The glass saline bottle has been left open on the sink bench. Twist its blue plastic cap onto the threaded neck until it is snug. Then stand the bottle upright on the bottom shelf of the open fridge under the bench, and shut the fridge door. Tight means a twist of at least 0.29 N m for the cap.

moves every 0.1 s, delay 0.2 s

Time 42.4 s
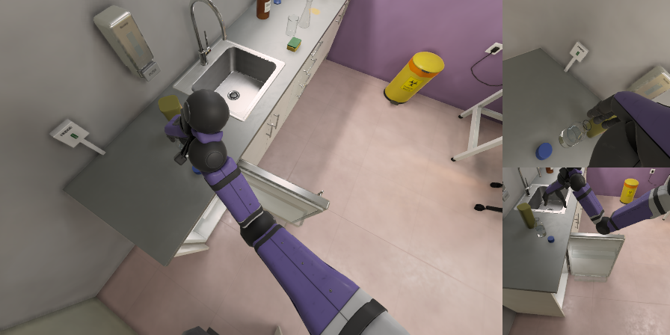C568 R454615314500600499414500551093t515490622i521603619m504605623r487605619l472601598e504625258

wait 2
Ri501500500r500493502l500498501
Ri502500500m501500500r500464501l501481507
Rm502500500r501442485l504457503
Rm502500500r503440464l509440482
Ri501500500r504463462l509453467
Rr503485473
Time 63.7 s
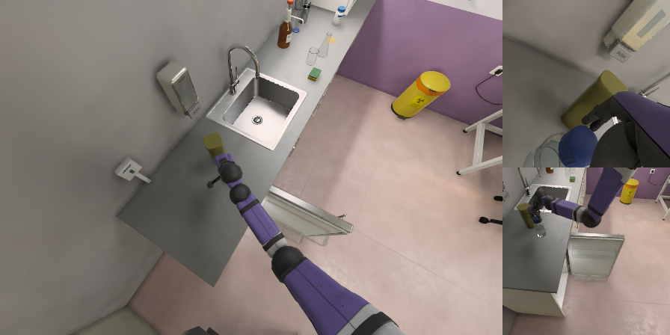C568 R467696327501600501450500587067t515507622i524588623m506588623r491531578l482533569e527643235

R500501500499466500500
R501500502499464500500
R501500501499463501500
R501500501498462500500
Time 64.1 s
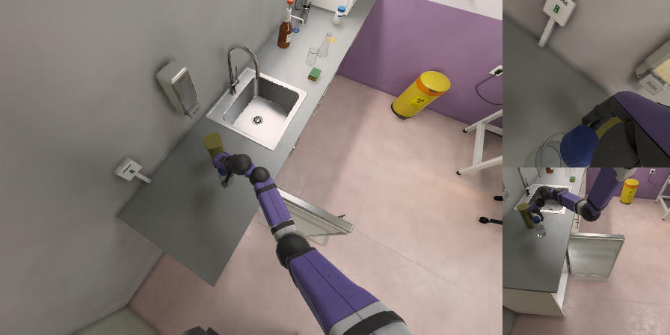C568 R467696327501600501417500556067t515507622i524588623m506588623r491531578l482533569e530640245

R500500501498463500500
R500498502499468500500
R500498500499473500500
R500499499499478500500
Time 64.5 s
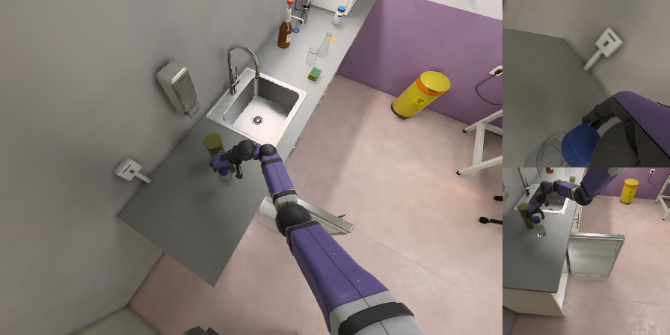C568 R467697328501600501400501507067t515507622i524588623m506588623r491531578l482533569e529628266

R500498500499486500500
R500500499499494500500
hold
R500500500
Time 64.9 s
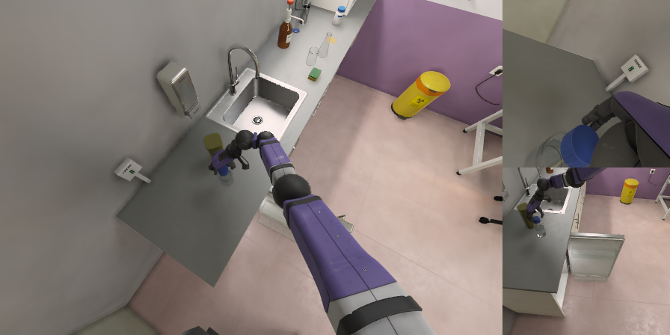C568 R467696328500600500403500475067t515507622i524588623m506588623r491531578l482533569e526614281

hold
hold
R499500500t500506500i500495500m500492500l500500502
R498500501t500511500i500490500m500488500
R497500501i500490500m500488500
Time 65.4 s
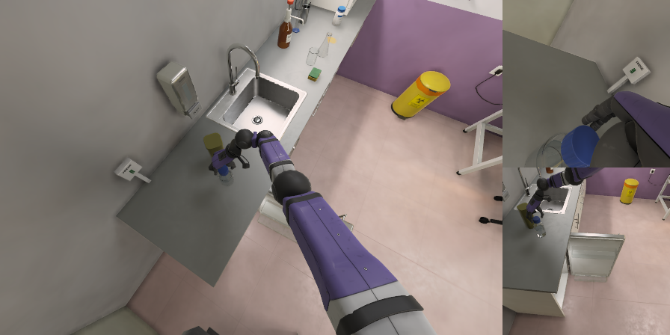C568 R467696328500600500403500474066t515507622i524588623m506588623r491531578l482533569e526613282

Rt500507500i500490500m500488500
Rt500505500i500489500m500491500
R500500500t500494500i500490500m500499500
Rt501514497i499493499m500492497r500499498l501500499
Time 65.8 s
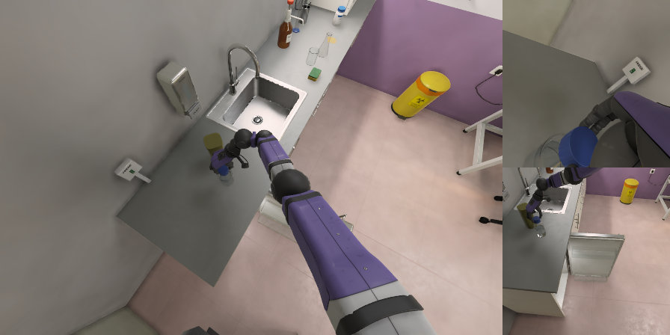C568 R466696328500600500403500474044t515516622i524576623m506575624r491532578l481532570e525612283

Rt503534490i498487497m499484494r501499496l502499496
Rt505547481i497480494m499477490
Rr500499496l502499496
R499500500t505547479i497474493m500472489r500499496l501499496
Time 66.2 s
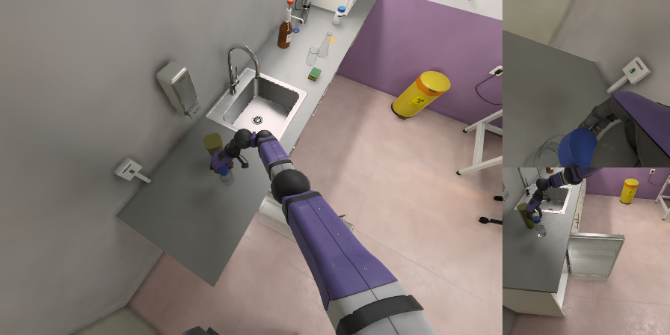C568 R466696328500600500403500474041t515516622i524572623m506572623r491531577l482532569e525612283

Rt503540484i498478495m500476491r500499496l501499496
Rt502534488i498481496m498479493r500499496l501500496
Ri497482496r500499496l501500496
Rt504535487r500499496
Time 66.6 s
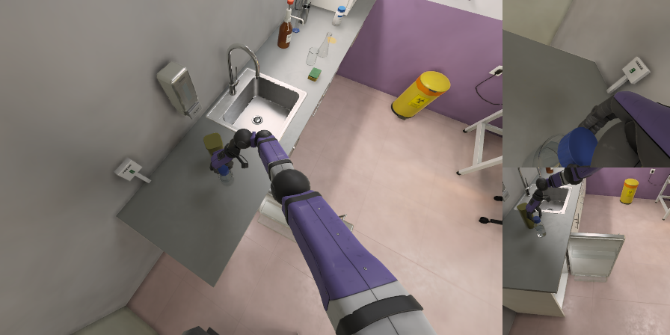C568 R466696328500600500403500474040t515517622i525572623m508573623r492530572l483530563e525612283

Rr500499496l500500497
Rr500500496
hold
Rr500500497
